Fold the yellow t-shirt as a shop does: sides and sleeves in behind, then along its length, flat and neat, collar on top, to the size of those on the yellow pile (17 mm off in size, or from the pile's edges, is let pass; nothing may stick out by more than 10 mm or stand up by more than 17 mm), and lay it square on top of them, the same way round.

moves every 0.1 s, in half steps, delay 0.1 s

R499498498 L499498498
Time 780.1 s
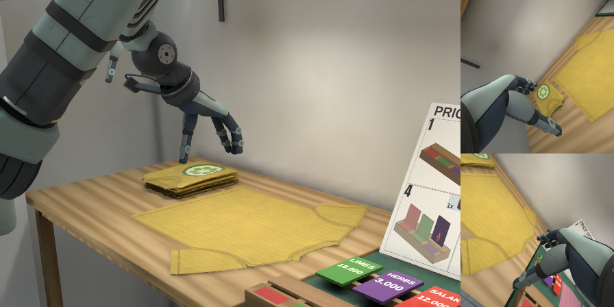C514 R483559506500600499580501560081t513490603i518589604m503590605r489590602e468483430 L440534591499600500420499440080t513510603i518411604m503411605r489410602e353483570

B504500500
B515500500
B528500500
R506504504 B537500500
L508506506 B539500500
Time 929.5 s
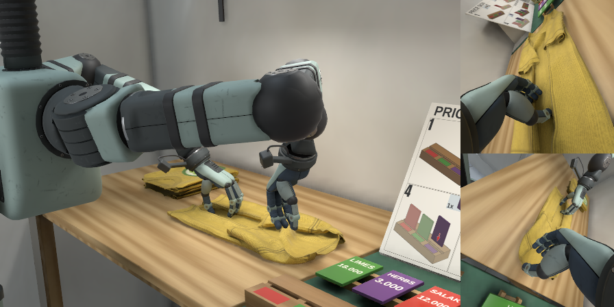C514 R516594509510597478459524588034t513516604i518563605m503563605r490563602e509529437 L485611581502600499408503539032t513482604i518437605m503437605r489437602e407533624

L484504516
L484504516
L484504516t498504500
L484504516
L486504515t498505500
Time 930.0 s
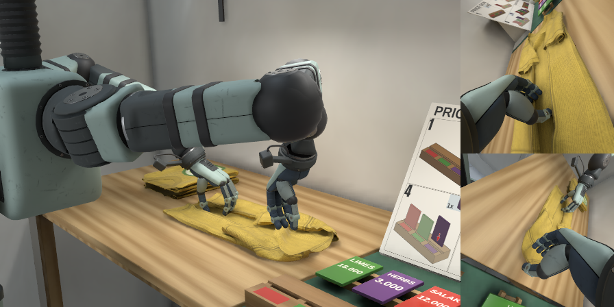C514 R516594509510597478459524588034t513516604i518563605m503563605r490563602e509529437 L482611585502600499408502539032t513482604i518437605m503437605r489437602e404532626

L486504515t499504501
L486504515
L486504513
L487504513
L487504511
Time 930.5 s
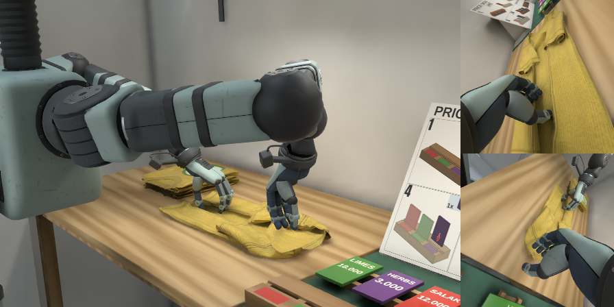C514 R516594509510597478459524588034t513516604i518563605m503563605r490563602e509529437 L480611588502600499408503539034t512484605i518437605m503437605r489437602e400532627

L489506510
L491506510
L492504507
Lt500504500
L494498502
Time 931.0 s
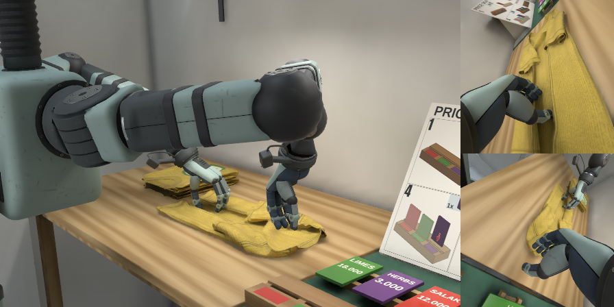C514 R516594509510597478459524588034t513516604i518563605m503563605r490563602e509529437 L478611591502600499408502539034t512484605i518437605m503437605r489437602e398532627

L494488500
L496472499e496490499
L499460498t500499500e494486500
L497456499t500497500e494484500
L497458499
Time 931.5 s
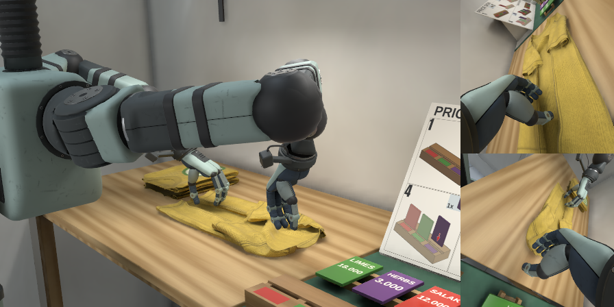C514 R516594509510597478459524588034t513516604i518563605m503563605r490563602e509529437 L478606591502600499408502539037t512487605i518437605m503437605r489437602e396530627

L498468501
L498478501
L500488500
hold
L497500499
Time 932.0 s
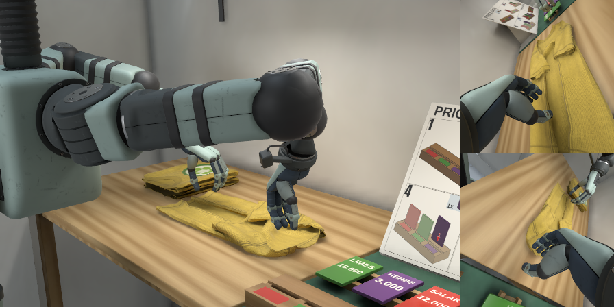C514 R516594509510597478459524588034t513516604i518563605m503563605r490563602e509529437 L478599591502600499408502539034t512484605i518437605m503437605r489437602e395526627

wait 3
R499498503
R498498507 B500500497
R498498511500498500500 B499500494
R499500515500496500500 B498500491
R500500519502494499500 L497498499 B498500488
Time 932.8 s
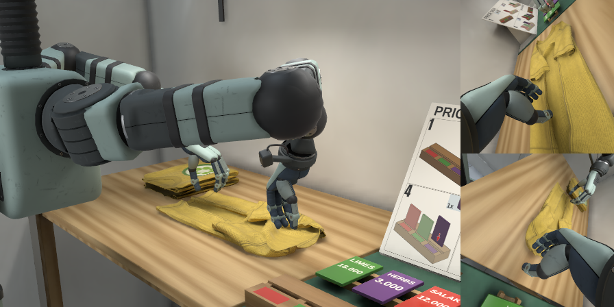C514 R516594509510597478459524588034t513516604i518563605m503563605r490563602e509528438 L479599590502600499408502540034t512484605i518437605m503437605r489437602e396526627

R500498525502494499500 B497500486
R502498531500494500500 B497500484
R501500534500492500500 B497500482
R500500536500492500500 B496500480
R500498538500492500500 B496500479
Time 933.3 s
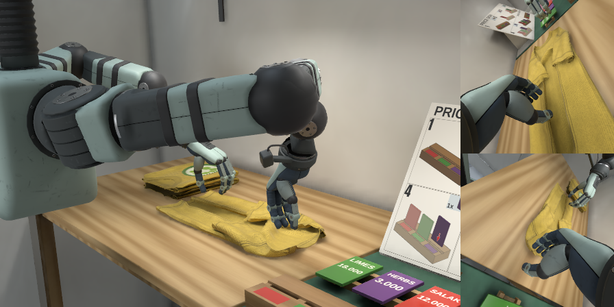C514 R516594509510597478458524588034t513516604i518563605m503563605r490563602e508527438 L482599585502600499411502545034t512484605i518437605m503437605r489437602e402526626

R501496540500492500500 B496500478
R501498540500492500500 B496500477
R501500540499492498500 B496500477
R501500540499490498500 B496500478
R503498539502490499500e512504542 B496500479
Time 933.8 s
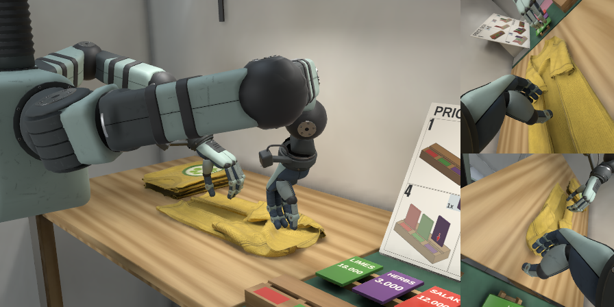C514 R515594509510597478459524588034t513516604i518563605m503563605r490563602e505525439 L487599576502600499415502552034t512484605i518437605m503437605r489437602e410526624

R502498537502492499500 B496500480
R500498532500494500500 B497500482
R499498530500494500500 B497500483
R500500525500494500500 B497500485
R500498519500496500500 B498500488
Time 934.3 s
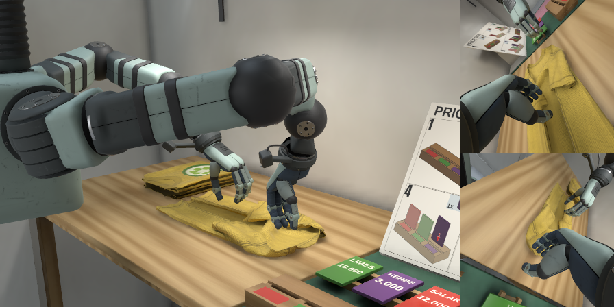C514 R516594509510597478459524588034t513516604i518563605m503563605r490563602e501524440 L491599568502600499419502558034t512484605i518437605m503437605r489437602e418526622

R499498515500496500500 B499500492
R499498511 B499500494
hold
hold
hold
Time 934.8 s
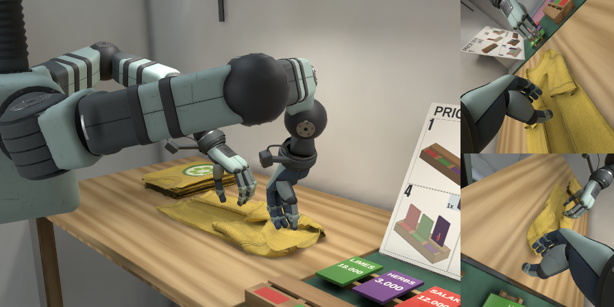C514 R515594508510597478459524588034t513516604i518563605m503563605r490563602e500524440 L492599565502600499421502561034t512484605i518437605m503437605r489437602e421526620

hold
L503500503t500498500i500501500m500502500r500502500
L508500506499500498500t500496499m500501500
L513500508t501490498i500505499m500502499
L516500511499500498500t500499500i500502500m500501500
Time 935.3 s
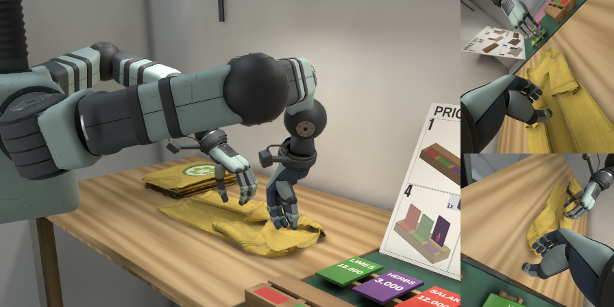C514 R515594508510597478459524588034t513516604i518563605m503563605r490563602e500524440 L493599566502600498421503561031t512482604i518438605m503439605r489438602e421526620

L518500511t500495500i500502500m500502500
L521500512497500499500t500504501i500499501m500500501
L521500512497502497500
L519500513
L517500513499500498500t500502500
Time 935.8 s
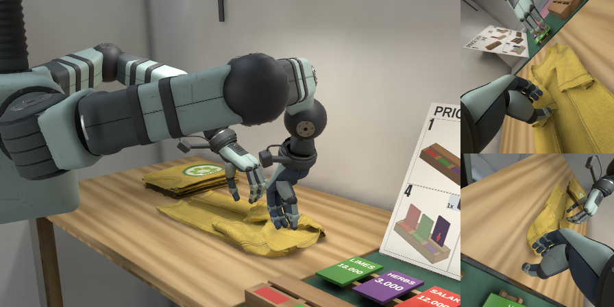C514 R515594508510597478459524588034t513516604i518563605m503563605r490563602e500524440 L499600569504600496421505561028t513481604i518440606m503440605r489439602e423527620

L516500511499500498500
L515500508499500498500
L511500507499500498500
L505498503
L500498500
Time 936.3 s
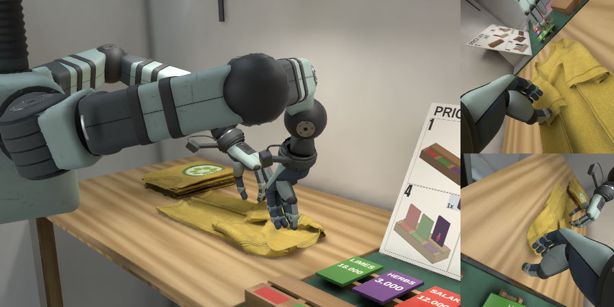C514 R516594508510597478459524588034t513516604i518563605m503563605r490563602e500524440 L503600572505600496421507561030t513482604i518439606m503439606r489439602e424528619

hold
hold
L498504501t500502500i500498500m500498500r500498500
L498508501
L496512499
L496516499
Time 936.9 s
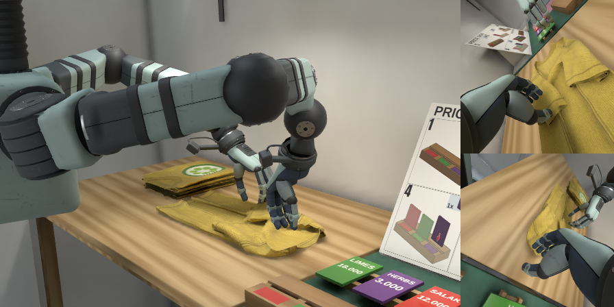C514 R515594508510597478459524588034t513516604i518563605m503563605r490563602e500524440 L504601572505600496421507561033t513483604i518438606m503438606r489437602e424528619

L496516499
L496516501
L494518502
L496516499
L496512499
